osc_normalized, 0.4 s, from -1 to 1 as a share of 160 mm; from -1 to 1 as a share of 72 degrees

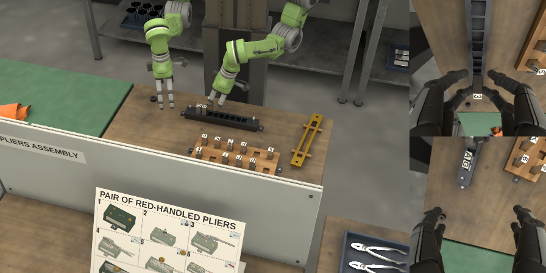R 348 -174 157, 2 5 -100, 96 28 4, 126, tips 18 -74 147, 18 74 147, -18 74 147, -18 -74 147. L 297 -5 97, -2 -31 -95, 100 -8 0, 34, tips 18 25 146, 18 -25 146, -18 -13 148, -18 14 147. Base. Camera 1652 296 1330, -68 -17 -71, -22 97 -3

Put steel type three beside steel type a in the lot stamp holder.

[0.000, 0.000, 0.000, 0.000, 0.000, 0.000, -1.00, 0.000, 0.000, 0.000, 0.000, 0.000, 0.000, 0.000, 0.000, 0.000, 0.000, 0.000, 0.000, -0.013, -0.012, -0.080, 0.000, 0.000, 0.000, 0.46, 0.000, 0.000, 0.000, 0.000, 0.000, 0.000, 0.000, 0.000, 0.000, 0.000, 0.000, 0.000, 0.000, 0.000, 0.000]
